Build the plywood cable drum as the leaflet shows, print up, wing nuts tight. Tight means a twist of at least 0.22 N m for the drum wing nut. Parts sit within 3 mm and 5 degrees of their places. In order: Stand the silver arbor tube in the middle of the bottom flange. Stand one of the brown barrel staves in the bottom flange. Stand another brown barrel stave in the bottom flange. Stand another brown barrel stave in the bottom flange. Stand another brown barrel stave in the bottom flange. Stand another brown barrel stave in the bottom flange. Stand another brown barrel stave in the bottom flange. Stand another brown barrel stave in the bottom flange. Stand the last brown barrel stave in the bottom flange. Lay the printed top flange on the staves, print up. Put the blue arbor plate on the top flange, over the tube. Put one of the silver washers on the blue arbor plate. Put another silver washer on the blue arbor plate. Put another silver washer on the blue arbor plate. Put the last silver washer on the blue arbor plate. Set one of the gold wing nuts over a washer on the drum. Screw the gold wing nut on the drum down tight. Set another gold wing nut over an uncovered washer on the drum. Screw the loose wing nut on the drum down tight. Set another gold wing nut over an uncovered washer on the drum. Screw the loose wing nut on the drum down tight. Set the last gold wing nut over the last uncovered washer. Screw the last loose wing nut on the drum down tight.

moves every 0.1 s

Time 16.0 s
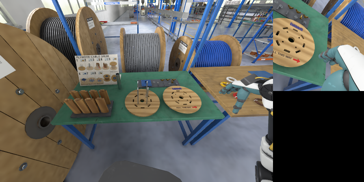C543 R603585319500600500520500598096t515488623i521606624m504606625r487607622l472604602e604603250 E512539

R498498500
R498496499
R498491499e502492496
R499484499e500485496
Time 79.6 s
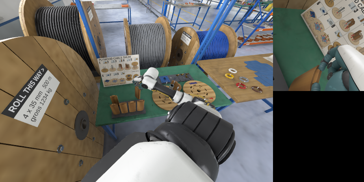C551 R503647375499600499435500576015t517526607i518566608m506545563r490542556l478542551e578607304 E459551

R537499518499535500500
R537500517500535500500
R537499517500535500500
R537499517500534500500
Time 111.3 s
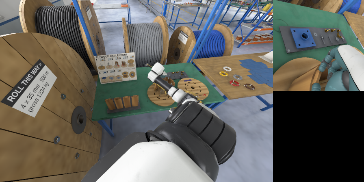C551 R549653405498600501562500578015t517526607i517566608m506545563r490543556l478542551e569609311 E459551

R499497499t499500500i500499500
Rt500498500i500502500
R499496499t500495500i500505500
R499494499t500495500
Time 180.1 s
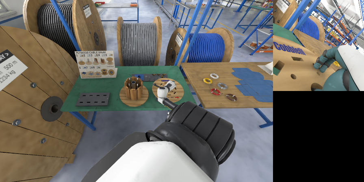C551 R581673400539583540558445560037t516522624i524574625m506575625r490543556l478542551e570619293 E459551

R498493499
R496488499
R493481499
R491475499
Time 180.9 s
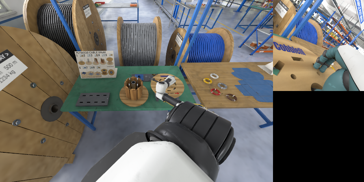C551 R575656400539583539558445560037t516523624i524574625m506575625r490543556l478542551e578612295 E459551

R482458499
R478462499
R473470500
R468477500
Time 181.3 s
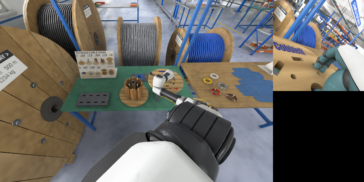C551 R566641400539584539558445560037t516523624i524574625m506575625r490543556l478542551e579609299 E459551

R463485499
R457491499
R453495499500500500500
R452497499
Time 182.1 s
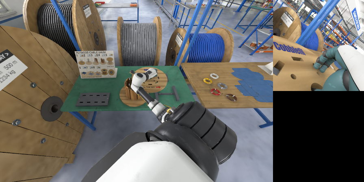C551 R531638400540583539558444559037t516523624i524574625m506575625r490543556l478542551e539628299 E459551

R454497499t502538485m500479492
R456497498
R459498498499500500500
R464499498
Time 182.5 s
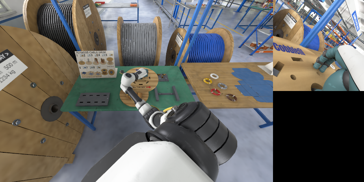C551 R512638400541583538559444559037t515522624i524573625m506575625r490543556l478542551e520628299 E459551

R470500498
R476501498
R482501498
R487500498
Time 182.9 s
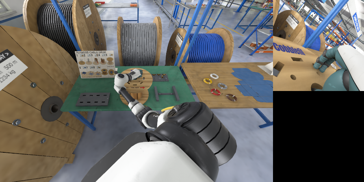C551 R502640399541583538559444559037t515522624i524573625m506575625r490543556l478542551e511626300 E459551

R492499498
R495498498
hold
hold
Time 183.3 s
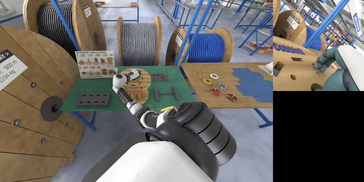C551 R499641399540583538559444559037t515522624i524573625m506575625r490543556l478542551e509625299 E459551

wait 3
R501496498
R501496497
hold
hold
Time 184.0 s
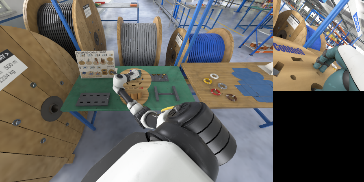C551 R500641399541583538559444559037t515522624i524573625m506575625r490543556l478542551e510626299 E459551

hold
R499497498500500501500
R499499498501501502500
R499500498
R499500498
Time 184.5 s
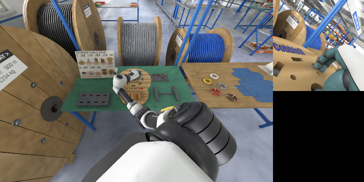C551 R500642399540583539560444558037t515522624i524573625m506575625r490543556l478542551e509626299 E459551

R499498498500500501500
R499498498
R500499498t504538485i497481495m499479491
R500500498
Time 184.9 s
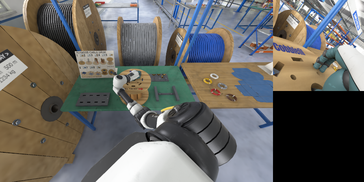C551 R499643399540583539560444558037t515522624i524573625m506575625r490543556l478542551e509626299 E459551

R500500498
R499500498500500501500
R499500498
hold
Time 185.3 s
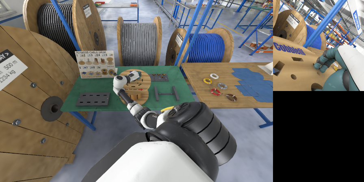C551 R499644399539583540560444557037t515523624i523574625m505575625r490543556l478542551e509626299 E459551

hold
R501495499498500502500t502520495i499490498m500489496
R501490500496500504500t499500500i500499500m500499500
Rt500501500i500499500m500499500
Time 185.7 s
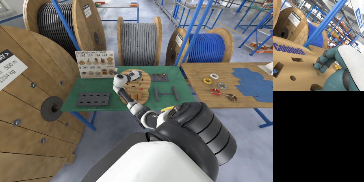C551 R500643399537585537562448559041t515519624i523573625m505575625r490543556l478542551e510626299 E459551

Rt500502500i500499500m500499500
Ri500501500m500501500
R500496498t500509499i500500501m501498499r500497510l501497508
Rt501518497i500496500m501494499r500498507l501497506
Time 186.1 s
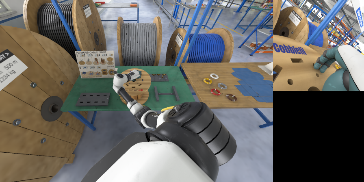C551 R500642399537586537562448559044t515516625i523574625m506575625r490540561l479540555e510626300 E459551

R501497499498500502500t502526495i500491499m500490498r500500503l501499502
R501497500496500505500t501522496i500494499m500492498r500500497
R501497500495500505500t501517497i500496499m500494498r500500497
R500497499497500503500t501513498i500498500m500496499r500500497l500500498
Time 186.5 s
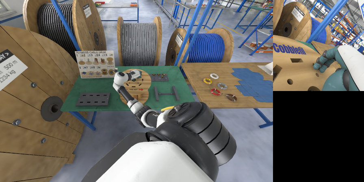C551 R500643400532589532564454561043t515516625i524573625m506575625r490541560l479540555e510625301 E459551

Rt500511499i500499500m500497499l500500498
Rt500509499r500501498l500501498
Rt500508499i499500500m500498500r500501500l500501500
Rt500507499r500500501l500500501
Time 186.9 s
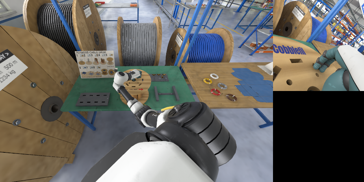C551 R500643400532589532564454561044t515516625i523574625m506576625r490542559l478541553e510625301 E459551

Ri500501500r500500503l500499502
Rt501506499m500499499l501499502
R500496499r500500503l501499502
Rt501507499m500498499l501500502
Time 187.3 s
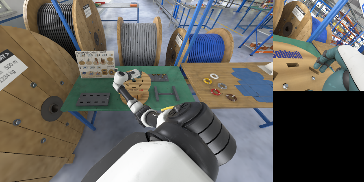C551 R500642400532589532564455562043t515516625i524574625m506575625r490541562l479539556e510625301 E459551

Rt500503500m500500501r500500502l500500502
Rm500500501r500500502l500500502
Rr500500502
Rt500494500i500506500m500505500r500500502l500500502
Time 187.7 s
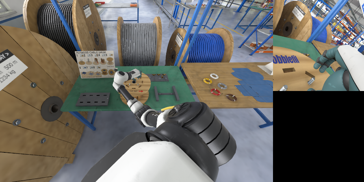C551 R500642400532589532565455562041t515519625i524575625m506575626r490541564l479539558e510625301 E459551

R499496497
R500492498r500499501
R500486498r500499501
R500481499
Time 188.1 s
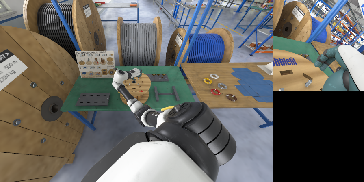C551 R500639400532589532564455562051t515514624i524580625m506580626r490540566l479540559e510625302 E459551

R500479499
R500479499
R500483498
R500488498
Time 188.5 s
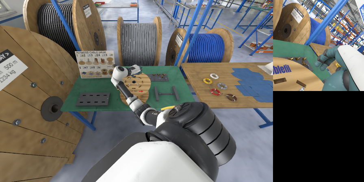C551 R500632400532589532565455562051t515514624i524580625m506580626r490540566l479540559e509623303 E459551

hold
hold
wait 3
R499499499
hold
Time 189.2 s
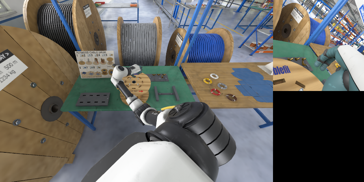C551 R500631400532589532565455562051t515514624i524580625m506580626r490540566l479540559e509623304 E459551

hold
hold
B500497501
B501491505
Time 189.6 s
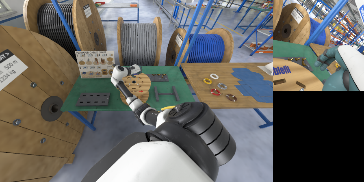C551 R500631400532589532564455562051t515514624i524580625m506580626r490540566l479540559e509623304 E459551

B502483510
B503475514
B504467518
R502500501 B505459522
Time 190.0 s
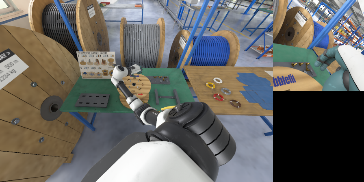C551 R500631400532589532564455562051t515514624i524580625m506580626r490540566l479540559e509623303 E459551

B506454526
B507451528
B508447530
B507446530
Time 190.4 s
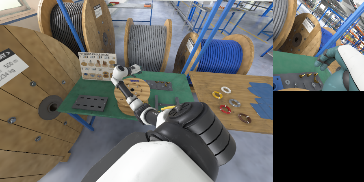C551 R500631400532589532565455562051t515514624i524580625m506580626r490540566l479540559e508623302 E459551

B507446530
B507448529
B507452527
B506456525
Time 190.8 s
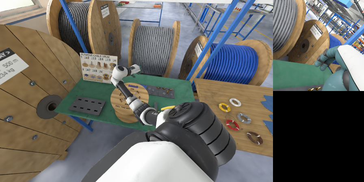C552 R499631399532589532565455562051t515514624i524580625m506580626r490540566l479540559e507623301 E459551

B505462521
B504468518
B503476513
B502485508
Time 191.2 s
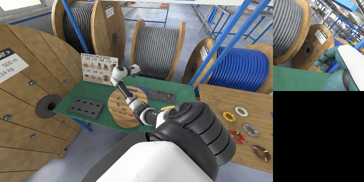C552 R499631399532589532565455562051t515514624i524580625m506580626r490540566l479540559e507623302 E459551

B501494504
hold
hold
hold
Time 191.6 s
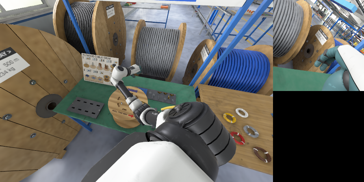C551 R499631399532589532564455562051t515514624i524580625m506580626r490540566l479540559e509623304 E459551

hold
hold
hold
hold
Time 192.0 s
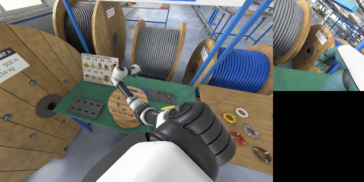C551 R500631400532589532565455562051t515514624i524580625m506580626r490540566l479540559e509623304 E459551

hold
hold
hold
R501501499500497501500
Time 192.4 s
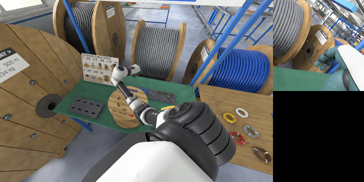C551 R500631400532589532564455562051t515514624i524580625m506580626r490540566l479540559e509623304 E459551

R503504499499492501500
R505509497497486501500
R506513497496480502500
R507519497495474503500
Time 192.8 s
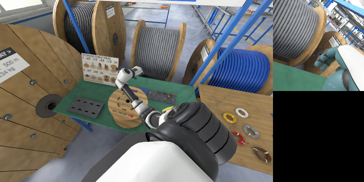C551 R501637400522592534549460577051t515514624i524580625m506580626r490540566l479540559e517627300 E459551

R508521497495470503500
R509523497494468503500
R508523497493467502500
R507523497493467501500
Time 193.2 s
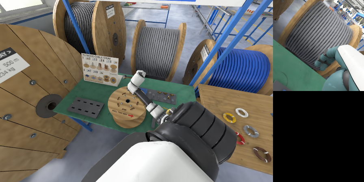C551 R504647399503595531509469595052t515514624i524580625m506580626r490540566l479540559e540629296 E459551

R507523498493467501500
R508523498492467500500
R508524499492467499500
R507524499493467497500
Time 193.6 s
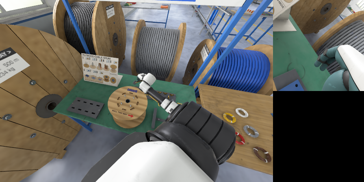C551 R506658398493598519463480591052t515514624i524580625m506580626r490540566l479540559e561621299 E459551

R507524500494468497500
R507523500494469496500
R506523500494469496500
R505522500495469495500
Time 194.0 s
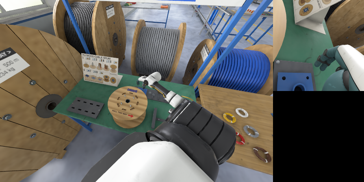C551 R509669397493600507426490566052t515514624i524580625m506580626r490540566l479540559e566614306 E459551

R505521499496469495500
R504519498497471495500
R502517498497475496500
R501512498498481496500
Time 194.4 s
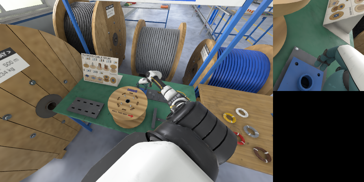C551 R511677397498600500406498534052t515514624i524580625m506580626r490540566l479540559e557612314 E459551

R501507498499488497500
R501503497500494498500
hold
hold
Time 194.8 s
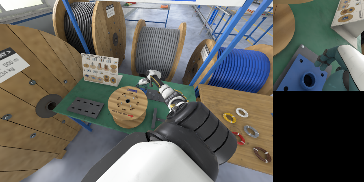C551 R512679396500600500403500526052t515514624i524580625m506580626r490540566l479540559e552612317 E459551

R500498499500500500500
hold
hold
hold
R499500498
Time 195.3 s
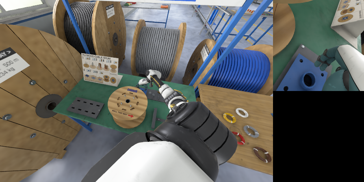C551 R512679396500600500403500526052t515514624i524580625m506580626r490540566l479540559e552612317 E459551

R499502498
R498506498
R498508498
R498509498
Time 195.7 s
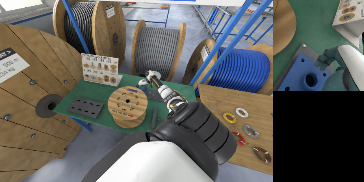C551 R511682396500600500403500526052t515514624i524580625m506580626r490540566l479540559e550613317 E459551

R499508498
R500506498
R500503499
hold
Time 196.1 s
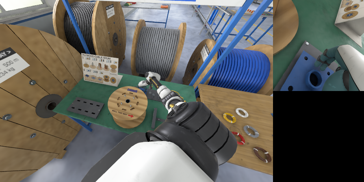C551 R511685396500600500403500526052t515514624i524580625m506580626r490540566l479540559e548613317 E459551

hold
hold
Rt500506500i500495500m500494500
hold
Ri500495500m500494500
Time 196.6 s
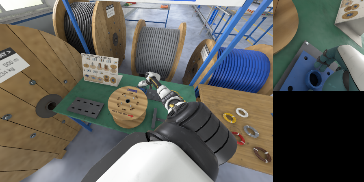C551 R511685396500600500403500526044t515517625i524577625m506576626r490540566l479540559e548613318 E459551

Rt500504500i500495500m500494500
Rt500504500i500495500m500494500
Rt500504500i500495500m500494500
Rt500504500i500495500m500499500
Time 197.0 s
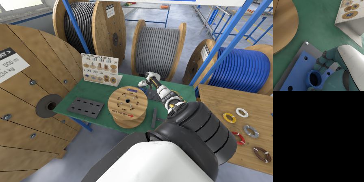C551 R511685396500600500403500526034t515521625i524571626m506570626r490540566l479540559e548613318 E459551

Rt500499500i500495500
Rt500513497i499494498m500492497r500500499l500500499
Rt502525493i499489497m499486495r500500497l500500497
Rt502527492l501500497
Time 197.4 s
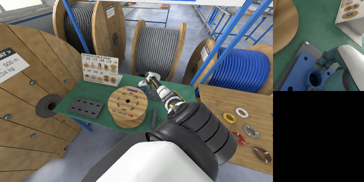C551 R511686396500600500403500526031t515523624i524569625m506568625r490540564l478540557e548613318 E459551

Ri499489497m499487495r500500497
Rt502526492i498488497r500500497l501501498
Rm500486495l500500498
Rt502527492i498487497r500500497l500500498
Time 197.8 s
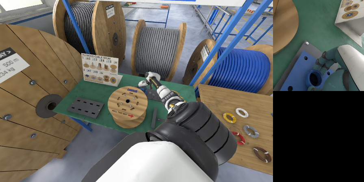C551 R511686396500600500403500526030t515523624i524569625m505568625r490540561l479540555e548613317 E459551

Rr500500497l500500498
Rt503528491i498486496l500501498
Rt503529491m500485495r500501498l500501498
R500497498t503530490m500485494l500501498
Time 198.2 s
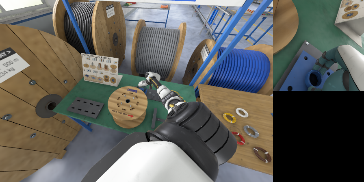C551 R511686396500600500403500526030t515523624i524569625m506568626r491541558l479541552e548613318 E459551

R500494498t503531490i498485496r499501498
R499487499t503531489m500485494r499501499l500501499
R499478499t503533488i498484495m500484493
R498467499500501500500t504535487i498483495m500483493r500502499
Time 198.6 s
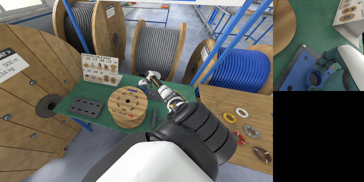C552 R511680396500600500403500526030t515523624i524569625m506568625r490542557l478542551e551613317 E459551

R497456498i498482494
R494447497500502500500
R492442495500503500500
R490441491
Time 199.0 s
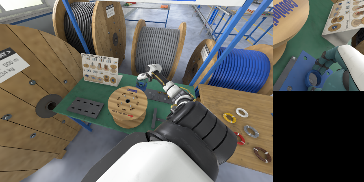C551 R508659395500600500404500529030t515523624i524568625m507568625r490543556l478542551e561608316 E459551

R488442487500502501500
R485449479
R482457471500501500500
R479468460
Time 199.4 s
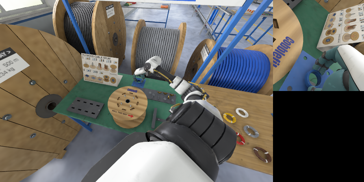C551 R502639385500600501405500531030t515523624i524568625m507568625r490543556l478542551e572599316 E459551

R476477452
R474484447
R474489446499499501500
R474496446
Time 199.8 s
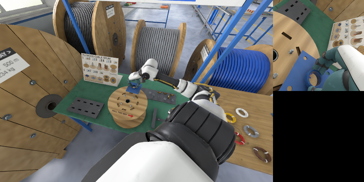C551 R492634364500600501405500530030t515523624i524568625m507568625r490543556l478542551e580595313 E459551

R474501447500499500500
R477505453500499500500
R481506461
R486507473
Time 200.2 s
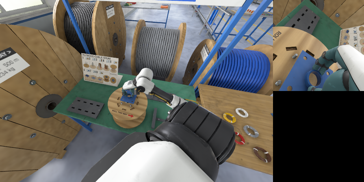C551 R484637346500600501404499529030t515523624i524568625m507568625r490543556l478542551e572614301 E459551

R491506483
R495503492
hold
hold
